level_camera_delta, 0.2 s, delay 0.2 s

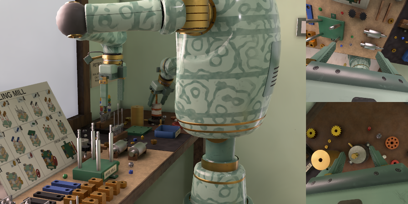R 19 392 2042, -29 87 40, 81 0 59, 65. L -134 270 1459, -1 100 0, 35 1 93, 110. Base. Camera 491, 0 19 98, 100 -1 0

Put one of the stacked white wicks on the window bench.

R500503500500500500475 L500500500 B500500500
